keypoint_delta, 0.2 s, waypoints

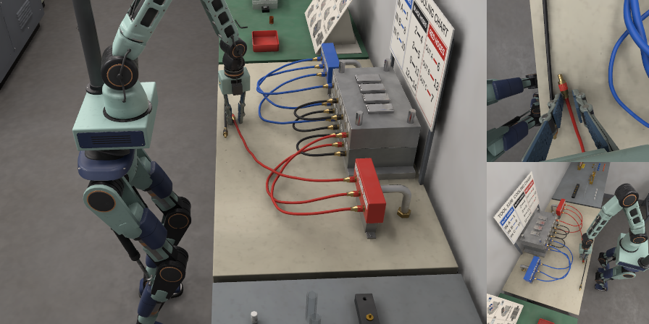R -60 1073 1632, -2 100 7, 97 0 24, 23. Base. Camera 1095, -2 61 79, 100 3 0

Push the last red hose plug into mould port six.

R499500501525500504480499493 B500500500
